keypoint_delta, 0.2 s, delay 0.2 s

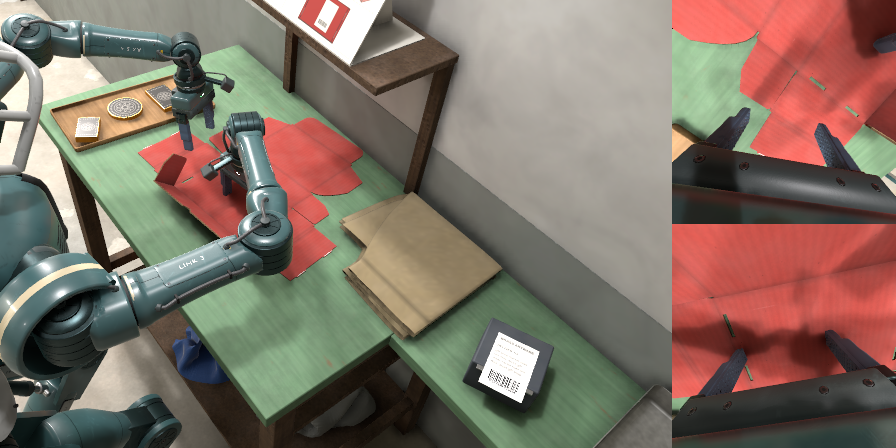R -92 965 952, 1 100 1, -76 0 65, 110. L -221 939 1144, 11 99 -11, -35 -7 -94, 90. Base. Camera 1780, 8 72 68, 99 -11 0

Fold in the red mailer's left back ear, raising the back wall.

R500512500498501499497499498 L501502502499500500499500500 B500500500
